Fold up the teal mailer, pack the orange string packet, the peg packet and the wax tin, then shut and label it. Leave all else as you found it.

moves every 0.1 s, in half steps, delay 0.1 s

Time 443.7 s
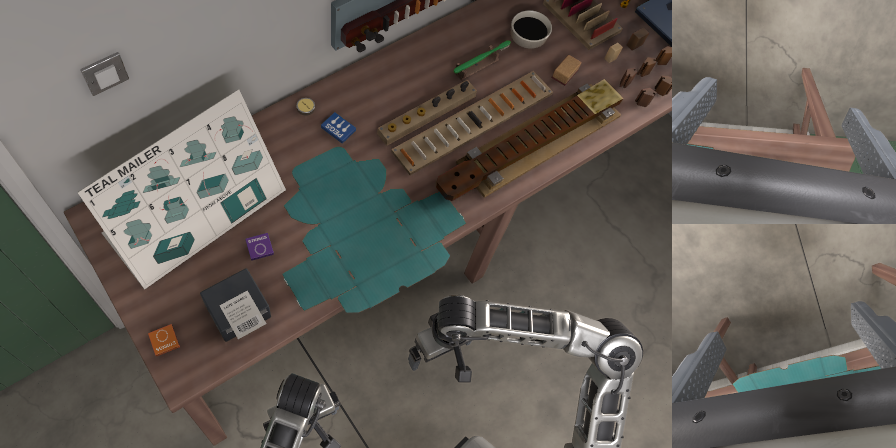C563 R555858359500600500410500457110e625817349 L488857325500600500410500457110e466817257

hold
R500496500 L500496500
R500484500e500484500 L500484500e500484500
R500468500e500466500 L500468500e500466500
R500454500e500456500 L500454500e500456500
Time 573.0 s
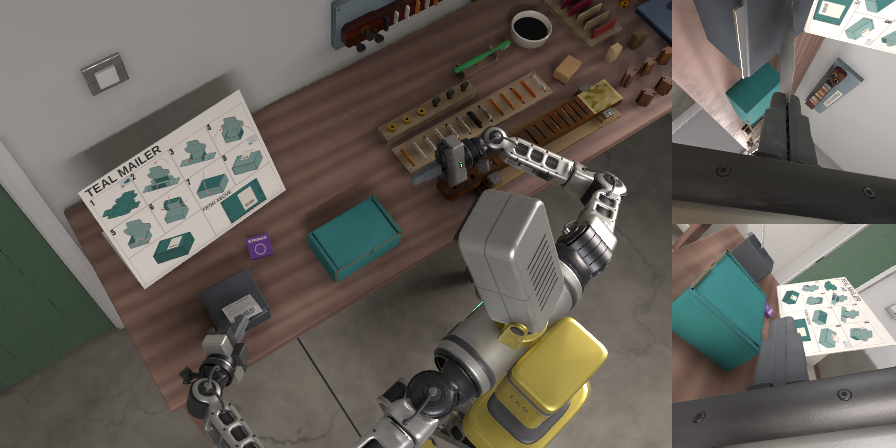C563 R548872465412504453479408532000e661881461 L454874383525542587473417548000e490843283

L507458485484500491500
L505474490490500495500
hold
hold
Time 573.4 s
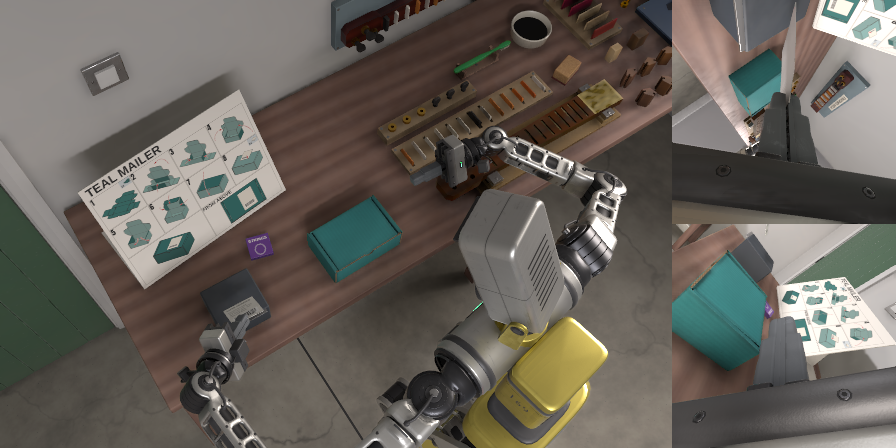C563 R548872465412504453479408532000e661881461 L456866380527550582469424557000e490842283

hold
R483506495500502477500 L518512538
R469512492501504455500 L539522573500498500500
R463514492504508446500 L558522586500496500500
R466514493504512446500 L570512577500496500500
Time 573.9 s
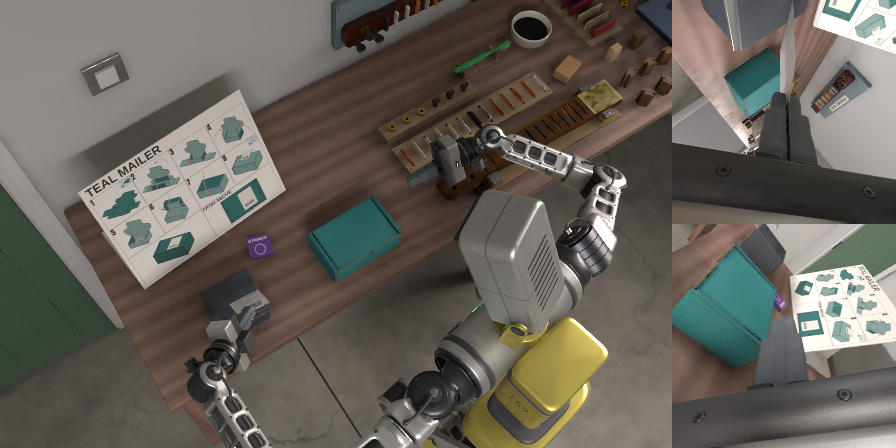C563 R544873464413518454465412532000e659876466 L460868388527550582469424557000e488842285

R468512492504514446500 L576504571500496500500
R468512494502514446500 L579502568
R468510494504516446500 L582502564500498500500
R468510494507520447500 L582500564500496500500
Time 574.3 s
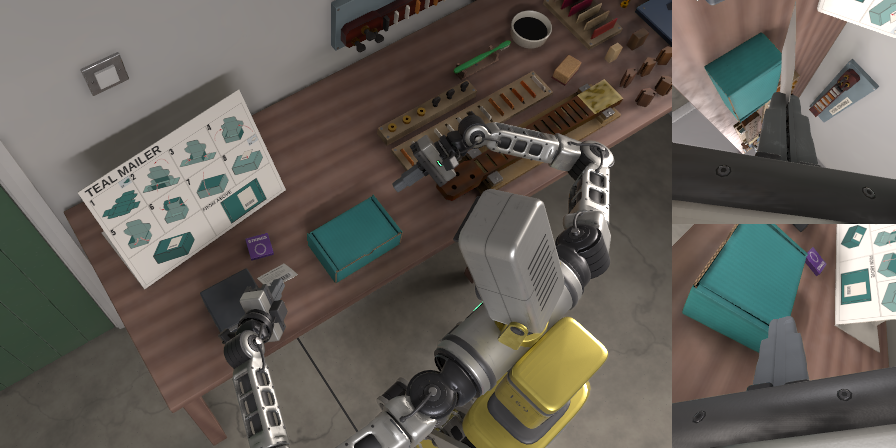C563 R537876462423552462436431534000e648866475 L475870403525550583467424556000e485842290

R468510494507522449500 L582500564
R471510495508522451500 L582500564502496499500
R471508495510524450500 L580504563
R473506495511524454500e440474504 L580504565500496500500e468464577
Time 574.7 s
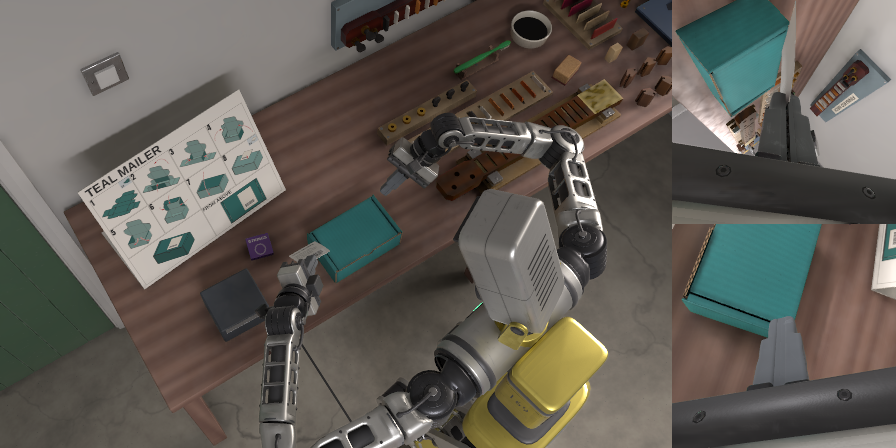C563 R531878461441576474421454541000e629858480 L491870415523550583466424555000e479843299

R483502495509516471500e438468499 L579506568e468460590
Re474486499 L577506568500496500500e476480600
R500500500 L575510569e480510605
L570506566502496499500
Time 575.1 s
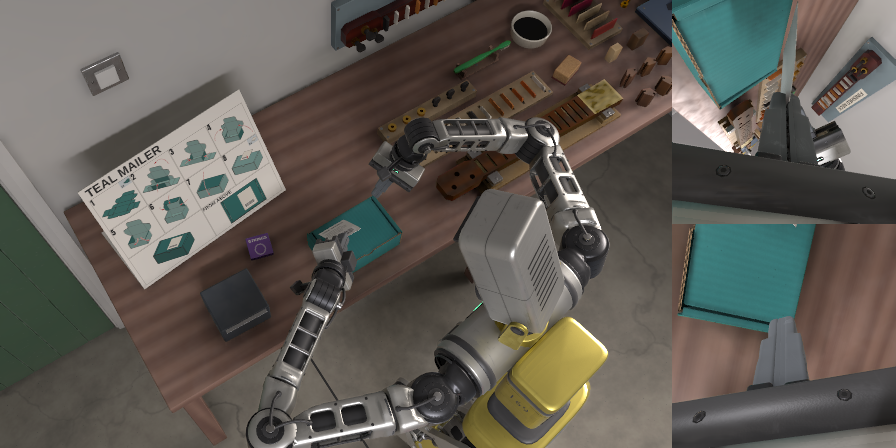C563 R527879461461591486418472550000e616852480 L510872431521550584465424555000e473838318

L544504542
hold
L498498501
hold
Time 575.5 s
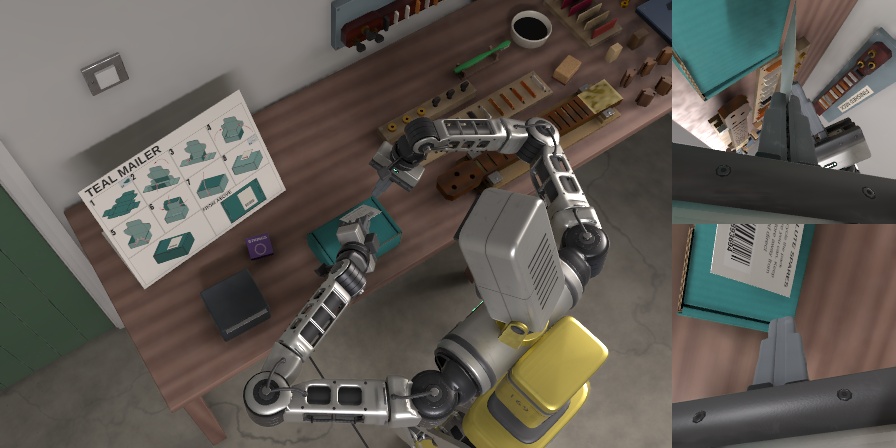C563 R527879461461591486418472550000e616852480 L520873440520550584464424554000e472841332

hold
L499510498499500498500
L499522496499502498500e499522492
L499526496501504497500e502530493
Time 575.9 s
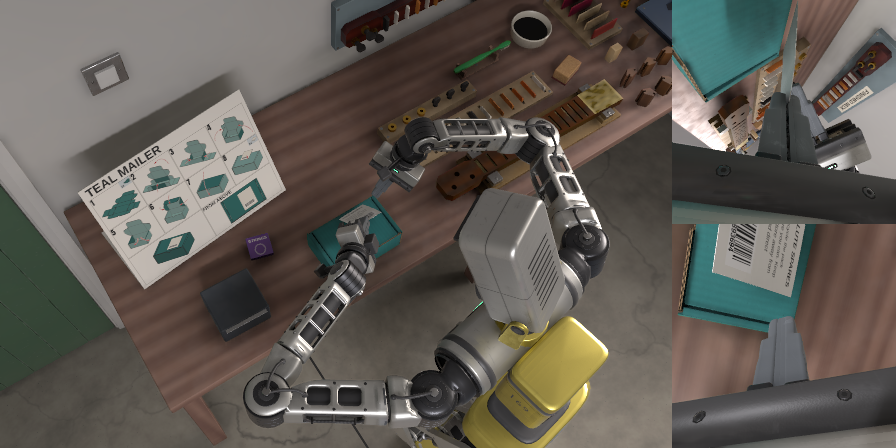C563 R527879461461591486418472550000e616852480 L520874440521550584464424554000e472841332

L499526498e502532495
L504526492e501530491
R497504497 L510526486e502534489
R481512483 L511526483e503536484
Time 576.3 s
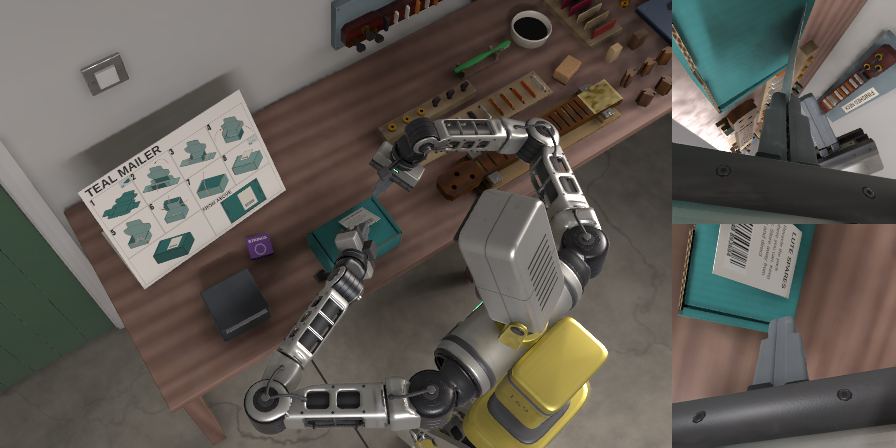C563 R527879461460591486418472550000e616852480 L520879439522549584464424554000e472848330

R464522470 L508524487500500500500e504530486
R455530463 L506526492497500497500e504526494
R455530463 L502524495494500496500e504520499
R461532467 L501514497
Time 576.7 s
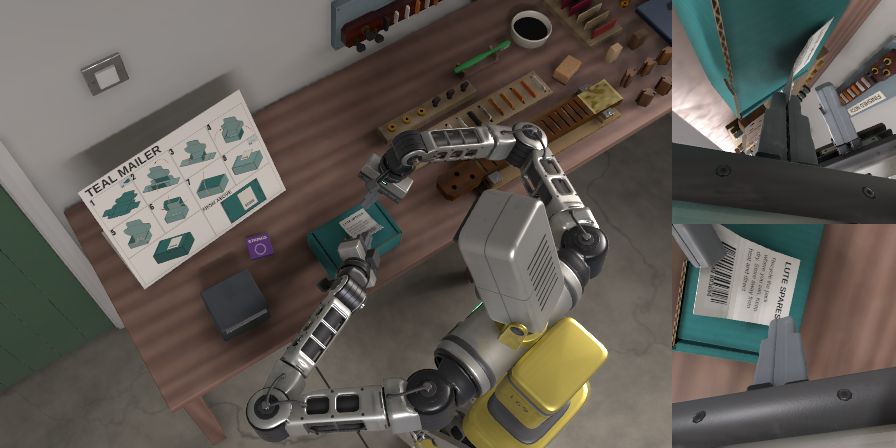C563 R519884454461591486418472550000e610854478 L522885436523550584463425555000e473854328

R470534475
R483530487 L500500500
R495522498
hold
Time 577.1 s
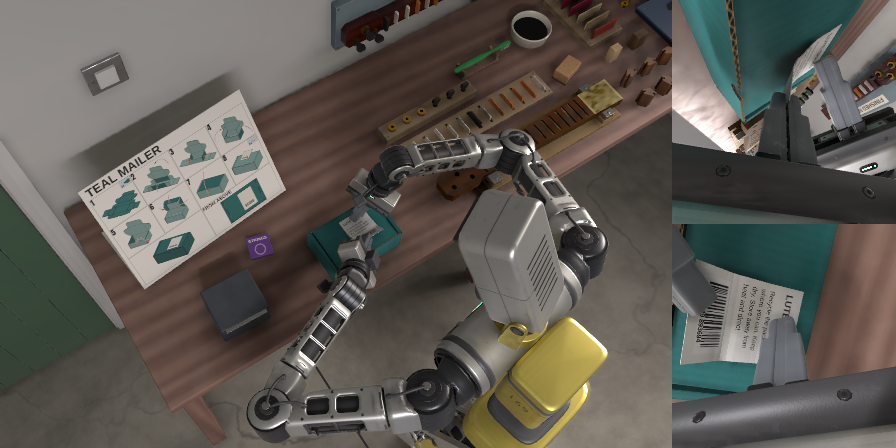C563 R514890450461591486418472550000e604857476 L522886436523551583462426556000e473856328

R500506500
hold
hold
L499498503500500500510
L499496503
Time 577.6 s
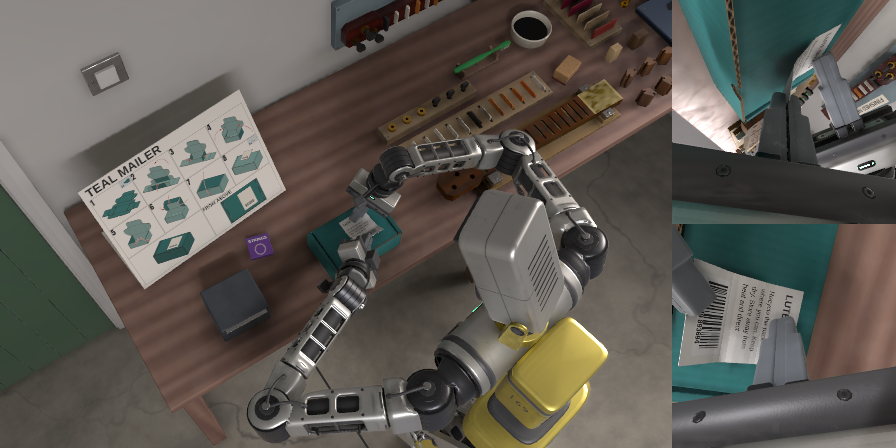C563 R514891450460591486418472550000e604858476 L522886436523551583462426556000e473856328

L498492494
L497488484497500499500
L496484478
L496484478
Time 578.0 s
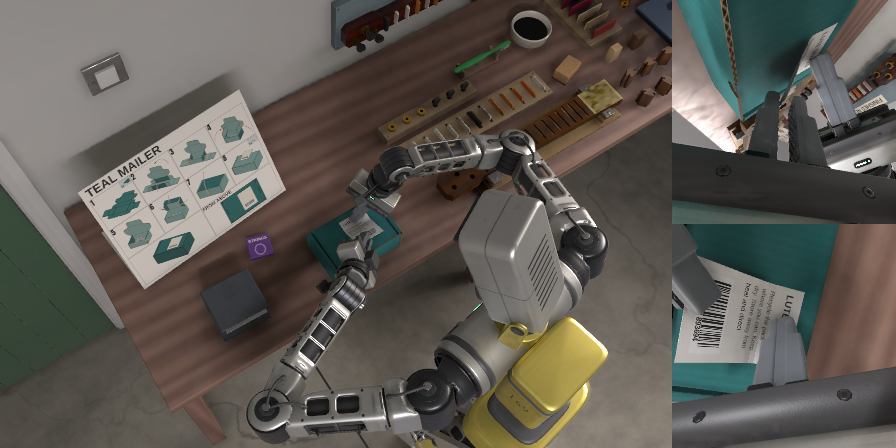C563 R514891450460591486418472550000e604858476 L522885435523551583462426556010e473855327

R501506502 L497484480499500498500
L496480478497500497510
L495464462492500494500
L491448446489500493500
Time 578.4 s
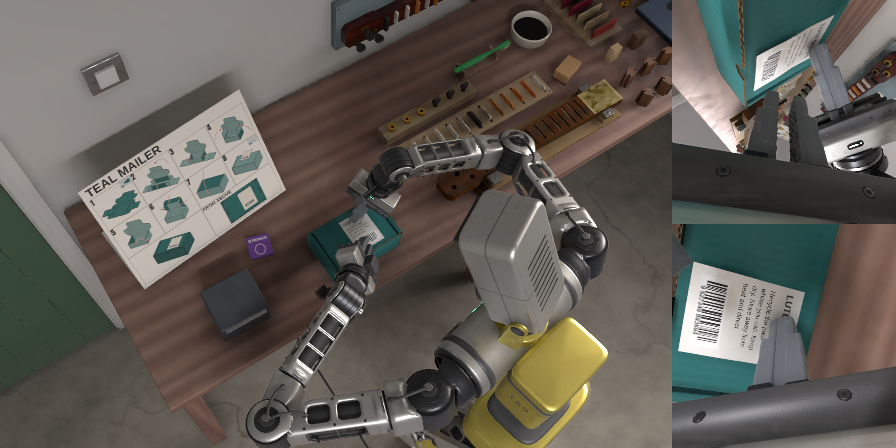C563 R514891450460591486418472550000e604858476 L521881430524552582461428557020e473852322

L478456438489500493500
L465474436492502494504
L457486437492502494500
L459488443494500496500
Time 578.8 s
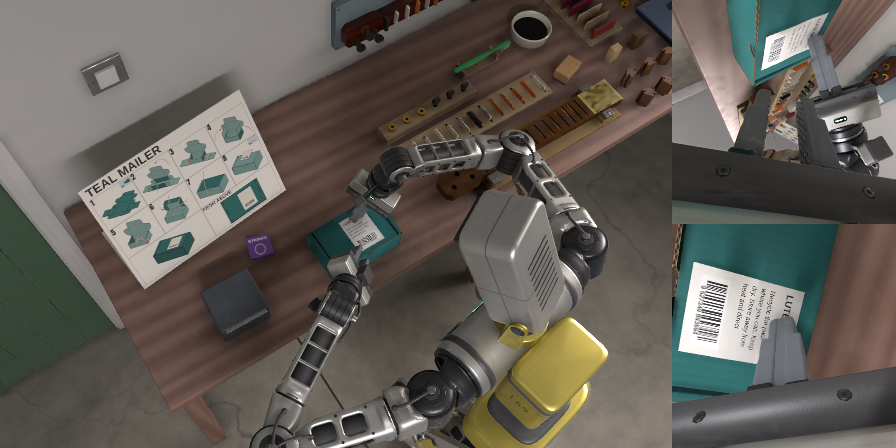C563 R514891450460591486418472550000e604858475 L518873419526556579458433561024e476845307

L475492464497500497500
L491498486
hold
hold
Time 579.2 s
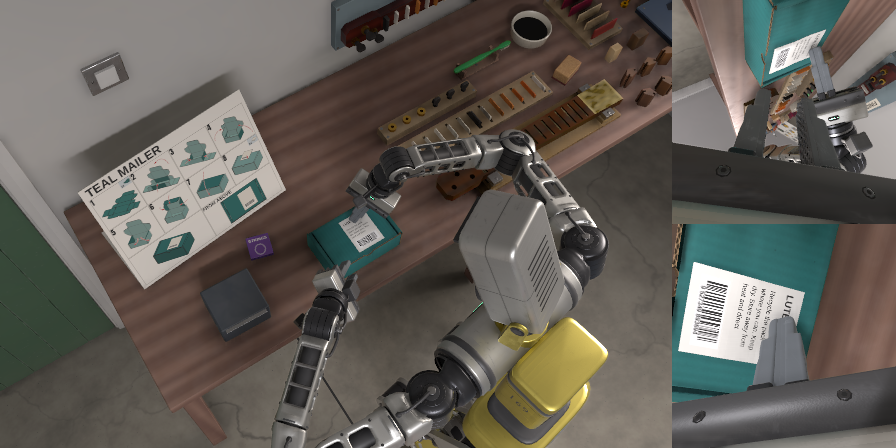C563 R514891450460591486418472550000e604858475 L511870409528558577457436564024e481843297

R505490496
R509478490
R517482475
R524500466
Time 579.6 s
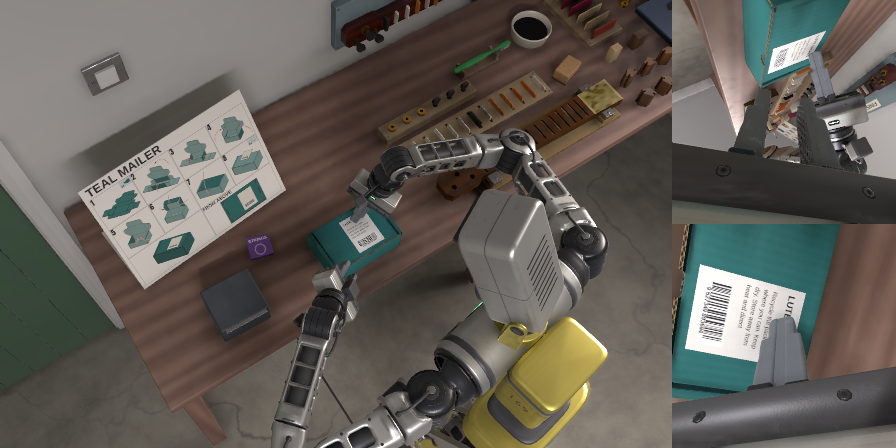C563 R515889449461591486418472550000e604857476 L511871409528558577457436564024e481843297

R519518474
R509524488
R501518497
R501504497
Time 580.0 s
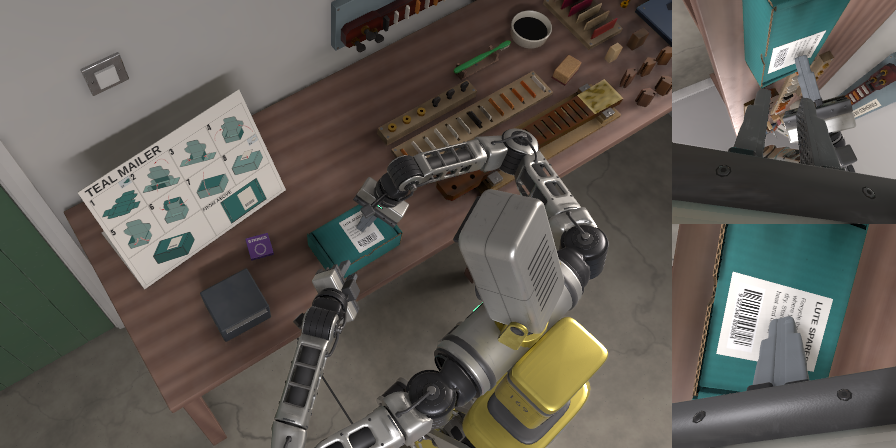C563 R518891444460591486418472550000e606858476 L511870409528558577457436564024e481843297

R504490494
R508478487
R517484475
R524502466
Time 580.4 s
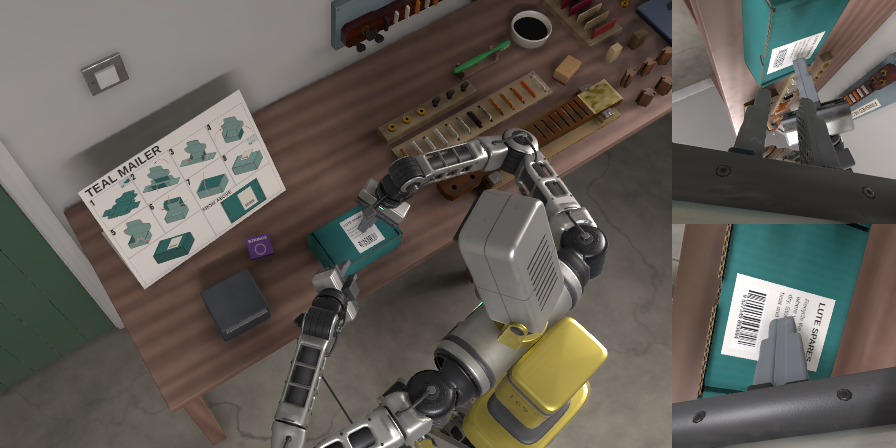C563 R519889443460591486418472550000e606857476 L511871409528558577457436564024e481843297

R517518475
R507524489
R501518497
hold
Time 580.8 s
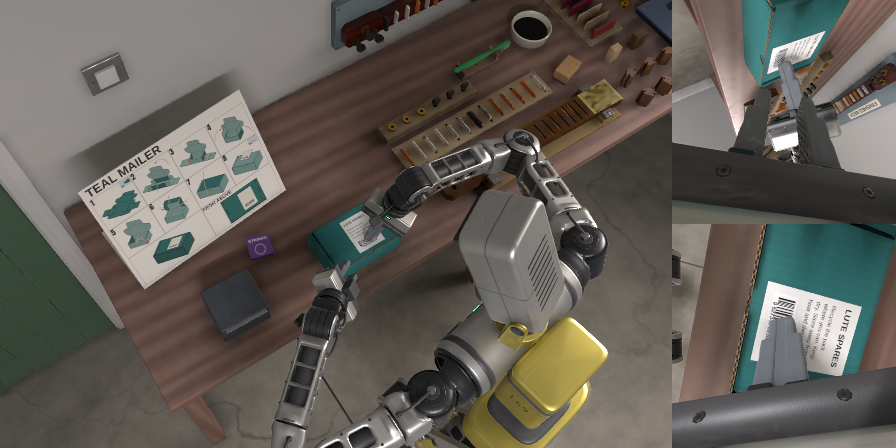C563 R523891438460591486418472550000e607859476 L511870409528558577457436564024e481843297

hold
R503474503
R506444511499500498514
R514434529
